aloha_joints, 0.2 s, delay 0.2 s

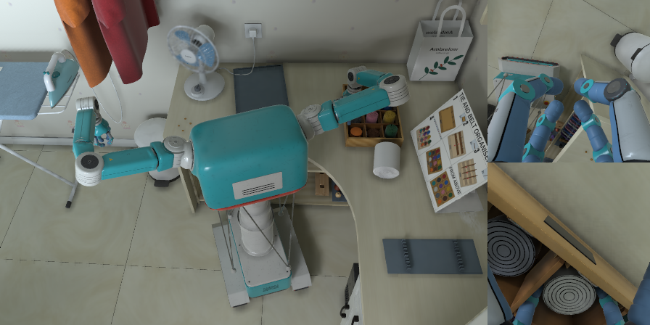R joints 72 121 -95 121 -74 61 -151, 264 -527 41, -4 11 -99, 93 -35 -8, 126, tips 0 -105 99, 104 0 100, 0 49 124, -48 0 124. L joints 91 127 -82 114 -70 92 60, 278 558 198, -1 1 -100, 60 80 0, 20, tips 0 17 123, 17 0 123, 0 -17 123, -17 0 123. Torso joints 321. Base. Camera -1008 176 1621, 58 -9 -81, -24 -97 -7
[1.594, 2.210, -1.435, 1.995, -1.227, 1.611, 1.053, 0.16, 0.000, 0.017, 0.123, 0.017, 0.000, 0.123, 0.000, -0.017, 0.123, -0.017, 0.000, 0.123, 1.260, 2.114, -1.659, 2.108, -1.284, 1.065, -2.644, 1.00, 0.000, -0.105, 0.099, 0.104, 0.000, 0.100, 0.000, 0.049, 0.124, -0.048, 0.000, 0.124, 0.321, 0.000, 0.000, 0.000]

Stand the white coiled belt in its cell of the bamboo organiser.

[1.594, 2.210, -1.435, 1.995, -1.227, 1.611, 1.053, 0.16, 0.000, 0.017, 0.123, 0.017, 0.000, 0.123, 0.000, -0.016, 0.123, -0.016, 0.000, 0.123, 1.294, 2.166, -1.584, 2.110, -1.231, 1.173, -2.663, 1.00, 0.000, -0.105, 0.099, 0.105, 0.000, 0.099, 0.000, 0.049, 0.124, -0.051, 0.000, 0.125, 0.321, 0.000, 0.000, 0.000]
